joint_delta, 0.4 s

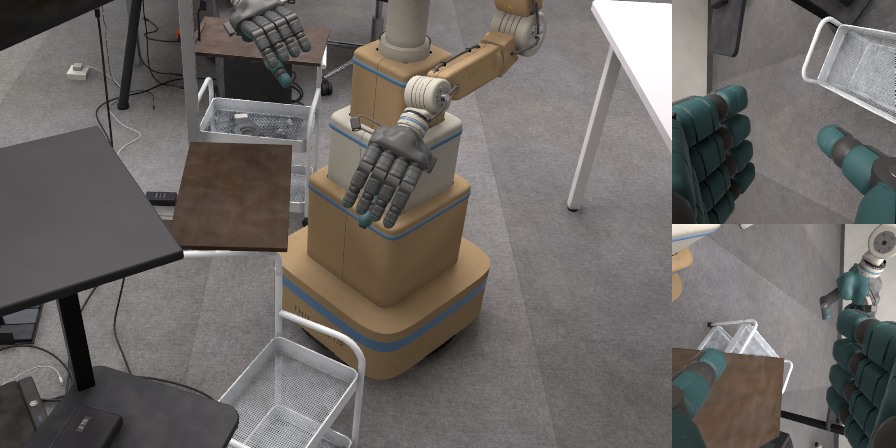R joints -16 15 113 75 -88 -64, 294 -105 871, 8 86 -50, 34 45 83, 103, tips 0 -71 181, 43 58 183, 14 58 183, -14 58 183, -43 58 183. L joints -18 4 106 -9 -37 39, 470 346 791, 78 20 -59, -45 -48 -75, 64, tips 0 46 180, 43 -43 184, 14 -43 184, -14 -43 184, -43 -43 184. Torso joints 588. Camera 1429 1185 1737, -57 -55 -61, -72 69 5

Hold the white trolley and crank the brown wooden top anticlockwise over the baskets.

R445410630353376408486t500507500i500492500m500492500r500492500l500492500 L500456518499407340502t500501500i500499500m500499500r500499500l500499500
